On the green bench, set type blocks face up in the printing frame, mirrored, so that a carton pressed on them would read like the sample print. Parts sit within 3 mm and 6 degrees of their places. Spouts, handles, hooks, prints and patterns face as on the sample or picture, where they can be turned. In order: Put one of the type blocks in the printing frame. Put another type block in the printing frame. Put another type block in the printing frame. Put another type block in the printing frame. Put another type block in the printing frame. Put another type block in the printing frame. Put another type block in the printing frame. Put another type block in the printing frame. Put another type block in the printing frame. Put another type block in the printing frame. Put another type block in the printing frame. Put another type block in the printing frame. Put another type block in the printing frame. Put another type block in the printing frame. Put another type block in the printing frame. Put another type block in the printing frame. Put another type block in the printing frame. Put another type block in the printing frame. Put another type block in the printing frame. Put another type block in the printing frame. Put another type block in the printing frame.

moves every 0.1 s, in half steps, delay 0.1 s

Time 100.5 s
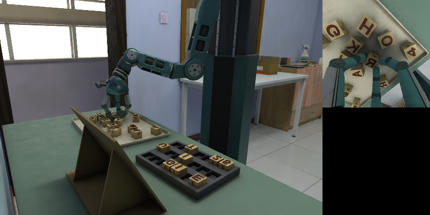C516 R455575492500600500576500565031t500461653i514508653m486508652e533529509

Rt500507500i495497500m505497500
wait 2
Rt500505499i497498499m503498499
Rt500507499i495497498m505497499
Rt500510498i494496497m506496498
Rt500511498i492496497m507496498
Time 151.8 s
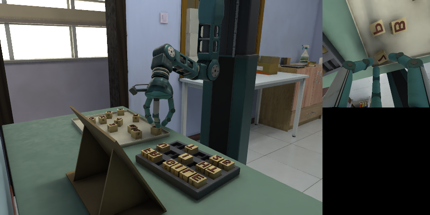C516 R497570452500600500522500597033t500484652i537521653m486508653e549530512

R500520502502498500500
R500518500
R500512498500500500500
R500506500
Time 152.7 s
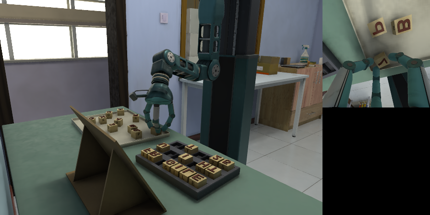C516 R498574452500600500522500598033t500484652i537521653m486508653e549530512

hold
Rt500503500i495497500
Rt500504500i493496499m504498499
Rt500505499i490494498m505497498
Ri488493497m506497497
Rt500505497i486492496m506497496
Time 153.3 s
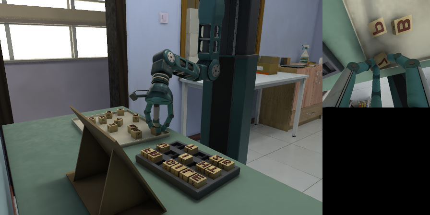C516 R498574452500600500522500598023t500490653i533519653m491505653e549530512

hold
hold
hold
R500496500
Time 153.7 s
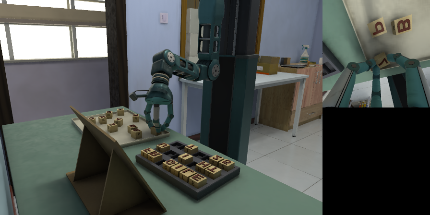C516 R498574452500600500522500598021t500491652i533519653m492505652e549530512

R500490500
R500476500
R500462498
R504454493500494500500
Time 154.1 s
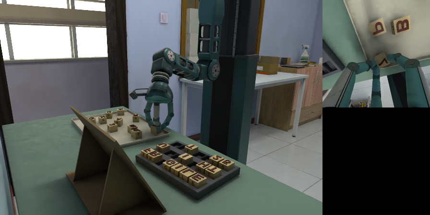C516 R498572452500600500522500598021t500491652i533519653m492505652e549530512

R511454485500488500500
R523462466500472500500
R537474448500458500500
R551488428500442498500
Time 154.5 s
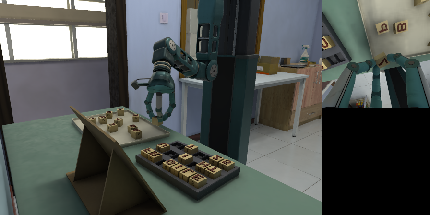C516 R500563449500600500513500599021t500491652i533519653m492505652e546530509

R560496416500432498500
R565500409500426498500
R565500409500426498500
R565502409500424498500
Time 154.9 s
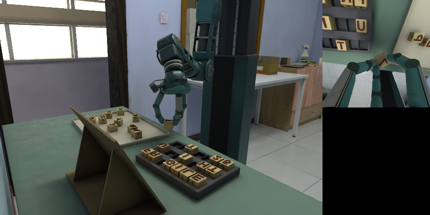C516 R511562433500600500468500595021t500491652i533519653m492505652e540529500

R565504409498424499500
R565508411498426499500
R562512415500432498500
R553510428500440498500
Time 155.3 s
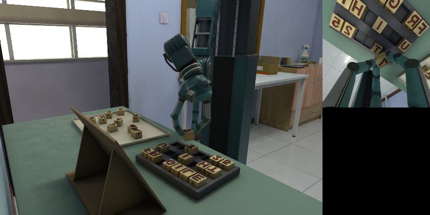C516 R525563414500600500424500565021t500491652i533519653m492505652e536525484

R540508443498454499500
R525504465498470499500
R512502483500486498500
hold
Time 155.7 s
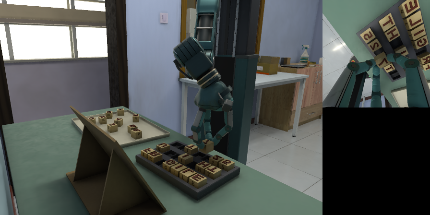C516 R534565402500600500407500536021t500491652i533519653m492505652e535519470

hold
R500500500498500500500
hold
hold
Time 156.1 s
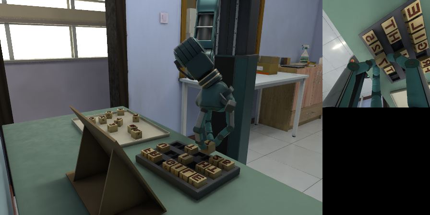C516 R534565401501600500406501534021t500491652i533519653m492505652e535518470

R500498500
hold
hold
R500506500
R500512500500502502500
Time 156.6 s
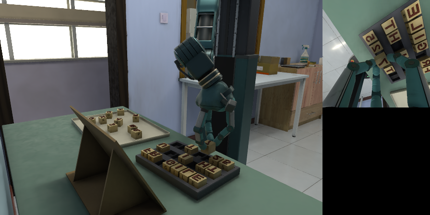C516 R534565401501600500406501534021t500491652i533519653m492505652e535518470

R500518502499502504500
R500522502
R500524502
R500522500
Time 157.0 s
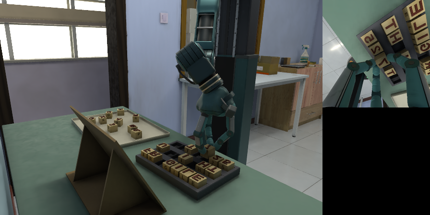C516 R534569401499600499406499535021t500491652i533519653m492505652e536519471

R500518500
R500514500
R500510500
hold
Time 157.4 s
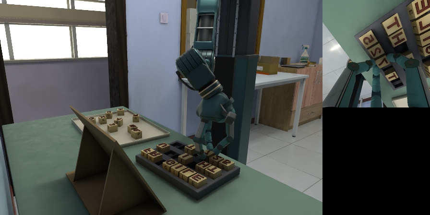C516 R534572401499600499406499535021t500491652i533519653m492505652e536519471

R500502500
hold
hold
Rt500490500i506503500m494504500
Rt500492499i509505500
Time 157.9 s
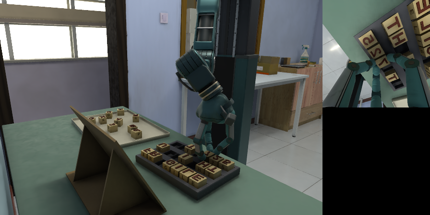C516 R534573401499600499406499535021t500491652i533519653m492505652e536519471

Rt500492498i510506499
Rt500496499i506503499m495503500
Rt500500501i499499500m498501501
Rt500502502i496498500m500500501
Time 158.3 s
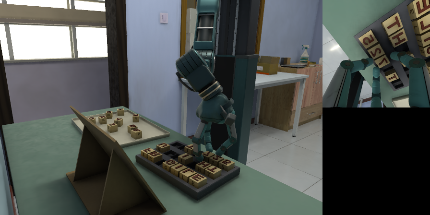C516 R534573401499600499406499535039t500482651i541524653m485508652e536519471

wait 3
Ri499499500
hold
hold
R500496500
R500490500
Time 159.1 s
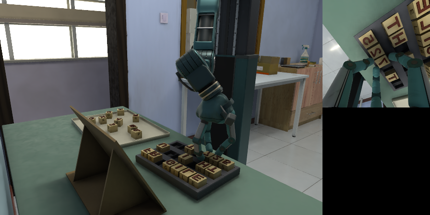C516 R534573401499600499406499535034t500484653i537521653m486508653e536519471

R498480500
R493472504500504500500
R479472515500512500500
R463478527500524500500
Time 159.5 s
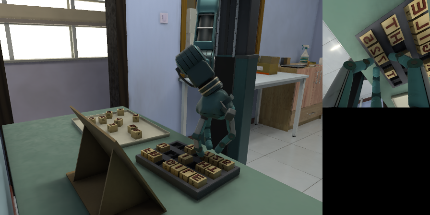C516 R534569401499600499406499535033t500484653i537521653m486508653e536519471

R439488545500538500500
R417494559500550498500
R405500568500556498500
R400500571500560500500
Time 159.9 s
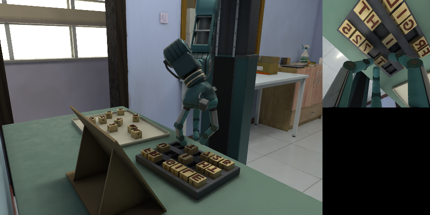C516 R522566410499600499418500557033t500484653i537521653m486508653e534523479

R398500572502562500500
R398500572502562500500
R398500572500562502500
R398502573500562502500
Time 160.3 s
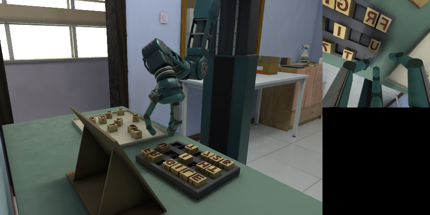C516 R501566424500600499450501586033t500484653i537521653m486508653e531526490

R398500572502562501500
R398500572502564500500
R397500570500562500500
R398500572500562502500
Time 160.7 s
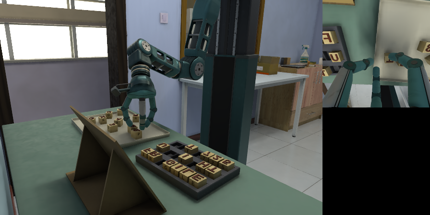C516 R481566439500600500492501600033t500484653i537521653m486508653e529526496

R398500572502562501500
R398500572502562501500
R398502572502562501500
R400506571500562502500
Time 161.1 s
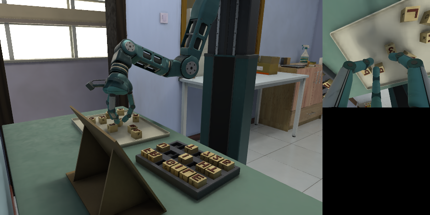C516 R460566454501600500536500593033t500484653i537521653m486508653e523525499

R399510569500560502500
R405514566502558501500
R419514556502550501500
R436512544500538502500
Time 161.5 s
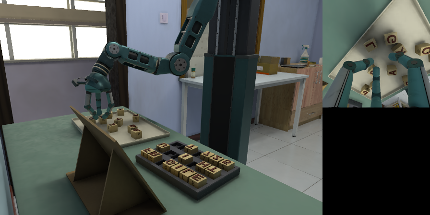C516 R439568468501600500572500570033t500484653i537521653m486508653e513522500

R459506526500524502500
R480502513500512502500
R493500504
hold
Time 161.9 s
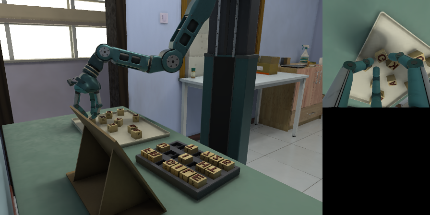C516 R430570475500600500584500554033t500484653i537521653m486508653e508520501

hold
hold
R502506500
R502512500
R502518500
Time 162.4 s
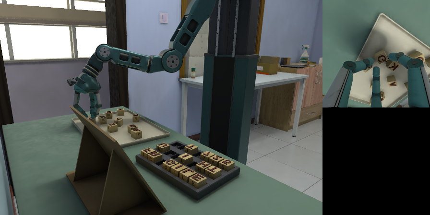C516 R429570475500600500584500554033t500484653i537521653m486508653e508520501

R500520500
R502518500
R500512500
R500506500
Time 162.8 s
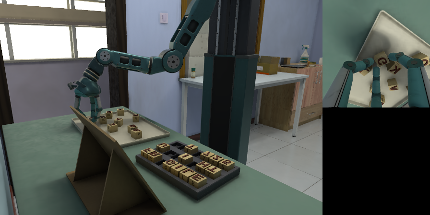C516 R430574475500600500584500554033t500484653i537521653m486508653e508520501

hold
hold
R500500500t500506500i493496500m505497500
hold
hold
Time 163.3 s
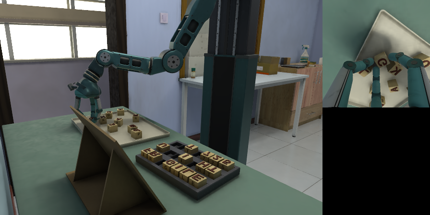C516 R430574475500600500584500554032t500485653i536521653m486508653e509520501

Ri495497499m503498499
Rt500503499i493496499m504497499
Rt500504498i490494498m506497498
Rt500505497i488493496m506496497
Rt500505497i487492496m507496496
Ri486492496
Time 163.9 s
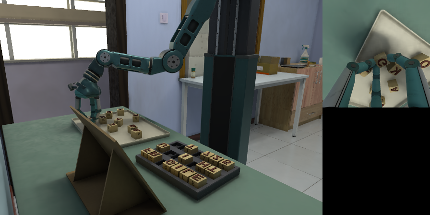C516 R430574475500600500584500554022t500490652i533519653m491505653e509520501

hold
hold
R500496500
R500490500
R500476500
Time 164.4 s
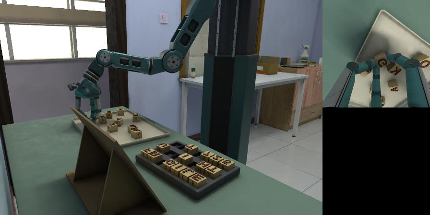C516 R430574475500600500584500554021t500490652i532519653m492505653e508520501

R502462500500498500500
R503454495500494500500
R506454492499486502500
R517462484498470509500
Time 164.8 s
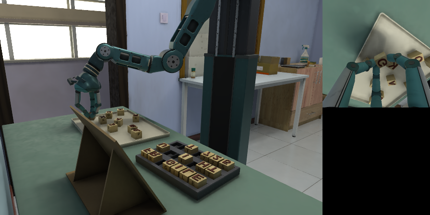C516 R430568475500600500583500556021t500490652i532519653m492505653e508520501

R527472475497454515500
R537484465498438519500
R542490459499428523500
R545494456500422527500
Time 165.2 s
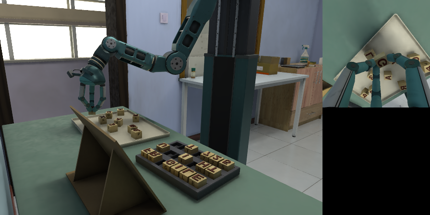C516 R434561470490599497563508578021t500490652i532519653m492505653e513522502

R545496456501420529500
R545496456503420528500
R543496457507420529500
R543494457509420531500
